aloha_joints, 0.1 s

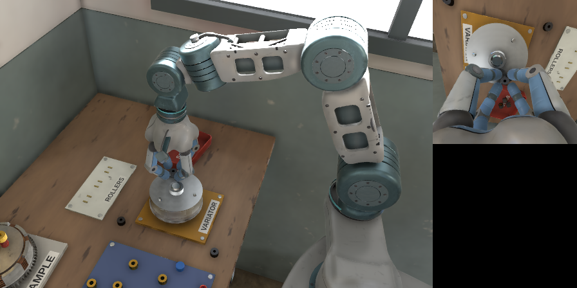R joints 68 -83 20 97 0 63 36, 502 -48 92, 0 0 -100, 94 -35 0, 22, tips 0 -21 157, 21 0 157, 0 20 157, -20 0 157. Torso joints 486. Camera 130 449 764, 34 -64 -69, -86 -52 5
[1.184, -1.456, 0.342, 1.701, 0.000, 1.095, 0.634, 0.14, 0.000, -0.021, 0.157, 0.021, 0.000, 0.157, 0.000, 0.020, 0.157, -0.020, 0.000, 0.157, 0.486]

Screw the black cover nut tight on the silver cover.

[1.175, -1.443, 0.340, 1.706, -0.004, 1.093, 0.152, 0.14, 0.000, -0.021, 0.157, 0.021, 0.000, 0.157, 0.000, 0.021, 0.157, -0.021, 0.000, 0.157, 0.486]
